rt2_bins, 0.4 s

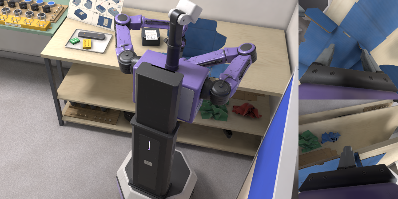R 307 67 755, 32 34 -88, -33 92 24, 0. L 470 116 818, 1 1 -100, 74 67 1, 76. Base. Camera -1126 -387 2081, 65 27 -71, 42 -90 4

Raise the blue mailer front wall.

0 139 133 118 129 123 126 255 130 130 128 128 128 128 57 128 128 128
